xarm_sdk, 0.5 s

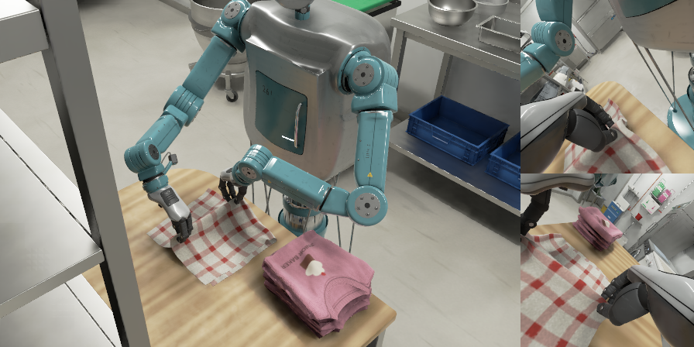R 512 38 874, 0 0 -100, 0 100 0, 1, tips 17 42 122, 22 58 125, 3 58 125. L 323 32 874, 0 0 -100, 0 100 0, 0, tips 17 -42 122, 21 -57 124, 4 -56 124. Base. Camera 1019 901 1848, -53 -58 -62, -74 67 0
right.set_servo_cartesian([511.7, 37.7, 873.7, 180.0, -0.2, -180.0])
right.set_gripper_position(10)
right.move_thumb(17.0, 41.7, 122.3)
right.move_index(21.7, 57.9, 124.9)
right.move_middle(3.5, 57.7, 124.7)
left.set_servo_cartesian([323.4, 32.1, 873.9, 180.0, -0.1, 179.8])
left.set_gripper_position(0)
left.move_thumb(16.7, -42.1, 122.3)
left.move_index(21.2, -57.2, 124.5)
left.move_middle(4.1, -56.5, 123.5)
base.move(0.0, 0.0, 0.0)

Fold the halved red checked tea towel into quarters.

right.set_servo_cartesian([511.7, 40.5, 917.8, 179.9, -0.3, -179.9])
right.set_gripper_position(0)
right.move_thumb(18.5, 62.1, 113.0)
right.move_index(19.7, 41.9, 117.9)
right.move_middle(4.1, 50.2, 121.5)
left.set_servo_cartesian([323.7, 35.3, 917.3, 179.0, -0.3, 179.8])
left.move_thumb(18.4, -62.1, 113.0)
left.move_index(20.1, -43.0, 118.6)
left.move_middle(4.4, -50.7, 120.9)
